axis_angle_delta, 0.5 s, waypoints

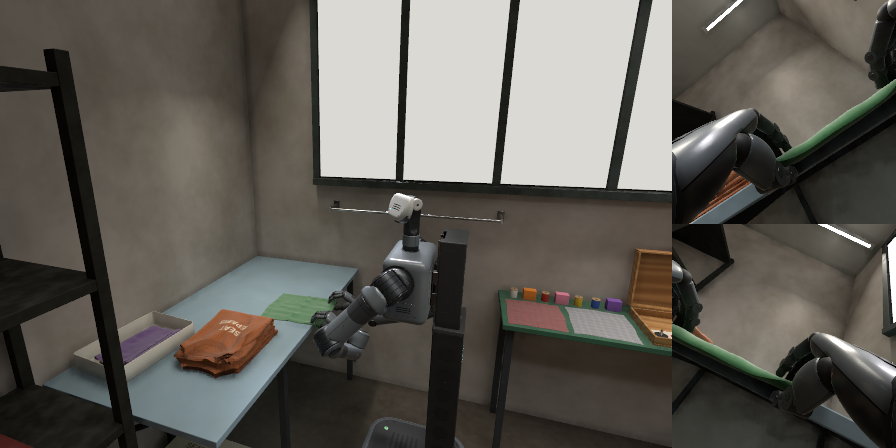R 472 -237 801, 88 27 -38, 40 0 92, 20, tips 17 28 123, 25 64 125, 6 64 125, -14 65 121. L 472 -49 800, 92 -5 -38, -38 0 -92, 20, tips 17 -28 123, 25 -64 125, 6 -64 125, -14 -63 121. Base. Camera -167 1368 1680, 35 -90 -26, -93 -36 -1

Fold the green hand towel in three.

right position: -0.1 0.0 0.1; rotation: 0.20 0.98 -0.08 0.5; gripper: 0.8; thumb: 0.0 0.6 0.0; index: 0.0 -0.7 0.0; middle: 0.0 -0.7 0.0; ring: 0.0 -0.7 -0.1
left position: 0.0 0.0 0.1; gripper: 0.0; thumb: 0.0 -0.7 0.0; index: 0.0 0.7 -0.1; middle: 0.0 0.7 0.0; ring: 0.0 0.6 -0.1
base: 0.0 0.0 0.0
